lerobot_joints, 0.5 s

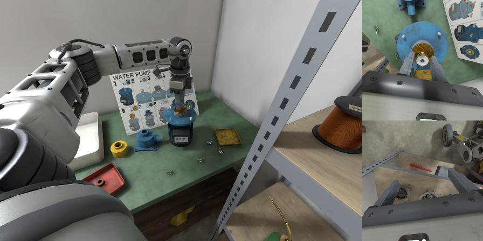R joints 46 135 -120 133 67 -24 3, 13 -457 47, 0 0 -100, 0 100 0, 110. L joints 96 59 -95 81 -87 91 136, 496 374 203, 0 0 -100, 92 40 0, 36. Torso joints 436. Base. Head 39 39. Camera 107 54 520, 60 49 -63, 63 -78 0
{"right_j1.pos": 45.9, "right_j2.pos": 135.2, "right_j3.pos": -119.8, "right_j4.pos": 132.5, "right_j5.pos": 66.6, "right_j6.pos": -24.5, "right_j7.pos": 3.0, "right_grip.pos": 100, "left_j1.pos": 95.9, "left_j2.pos": 58.5, "left_j3.pos": -94.6, "left_j4.pos": 81.2, "left_j5.pos": -87.2, "left_j6.pos": 90.8, "left_j7.pos": 136.1, "left_grip.pos": 32, "t1.pos": 435.7, "forward.pos": 0.0, "left.pos": 0.0, "turn_left.pos": 0.0, "pan.pos": 39.0, "tilt.pos": 38.9}

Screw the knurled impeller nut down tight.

{"right_j1.pos": 46.2, "right_j2.pos": 135.1, "right_j3.pos": -120.0, "right_j4.pos": 132.4, "right_j5.pos": 66.3, "right_j6.pos": -24.6, "right_j7.pos": 3.3, "right_grip.pos": 100, "left_j1.pos": 95.7, "left_j2.pos": 58.4, "left_j3.pos": -94.4, "left_j4.pos": 80.6, "left_j5.pos": -87.0, "left_j6.pos": 90.9, "left_j7.pos": 166.5, "left_grip.pos": 0, "t1.pos": 436.5, "forward.pos": -0.1, "left.pos": 0.0, "turn_left.pos": 0.0, "pan.pos": 39.0, "tilt.pos": 38.9}
